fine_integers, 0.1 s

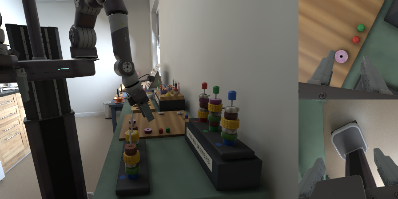R 309 -114 231, 0 0 -100, -26 -97 0, 94. L 378 334 95, 9 38 -92, 97 -24 0, 49. Base. Camera 921 -23 317, -81 55 -23, 57 82 -4
30881,-11410,23060,-31140,4086,3,9400,37817,33425,9498,-22463,-17662,-4496,4927,0,0,0

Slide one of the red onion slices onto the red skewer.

30941,-11387,23050,-31155,4087,4,9400,36551,34051,7283,-22452,-17625,-4515,4927,8,-6,-2
